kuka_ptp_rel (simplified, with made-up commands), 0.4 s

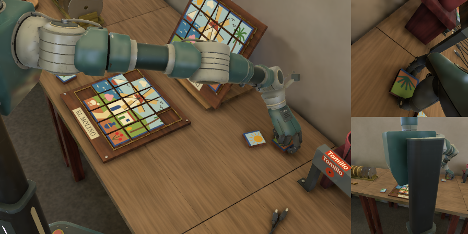R joints 65 61 -113 41 -100 65 -59, 400 -685 837, 2 1 -100, -60 -80 -2, 54, tips 15 11 125, 24 80 126, 7 80 126, -10 40 66, -21 39 60. Torso joints 806. Base. Camera -566 -641 1848, 67 23 -71, 33 -95 1

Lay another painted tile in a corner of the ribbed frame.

PTP_REL {A1 6.07, A2 4.89, A3 -0.59, A4 9.68, A5 -3.86, A6 5.47, A7 4.40}
GRIP(37.9)
SET_thumb({thumb_x 0.5, thumb_y 12.4, thumb_z -1.8})
SET_index({index_x -0.8, index_y -8.1, index_z -0.9})
SET_middle({middle_x 0.1, middle_y -7.2, middle_z -1.3})
SET_ring({ring_x 0.1, ring_y 0.0, ring_z -4.5})
SET_little({little_x 1.3, little_y 0.1, little_z -4.4})
